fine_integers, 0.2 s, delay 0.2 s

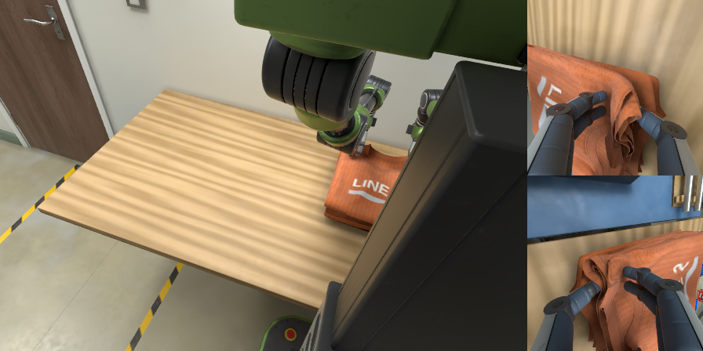R 623 -104 82, -49 1 -87, -87 8 49, 23, tips 0 -21 146, 12 19 147, -12 19 147. L 621 91 81, -49 0 -87, 87 7 -49, 23, tips 0 21 145, 12 -19 147, -12 -19 146. Base. Camera -321 181 843, 67 17 -72, 30 -95 6
62279,-10390,8202,18434,-20054,-4933,2274,0,-2088,14579,1151,1876,14675,-1151,1918,14690,62080,9054,8066,-18609,-19842,4881,2259,0,2074,14539,1152,-1897,14659,-1151,-1893,14630,0,0,0

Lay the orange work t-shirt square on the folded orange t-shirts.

62251,-10391,8517,18534,-20173,-4757,3725,0,-2779,14556,1151,2632,14672,-1152,2669,14677,62137,9014,8402,-18737,-19969,4743,3844,0,2869,14541,1152,-2710,14668,-1152,-2739,14654,12,3,0
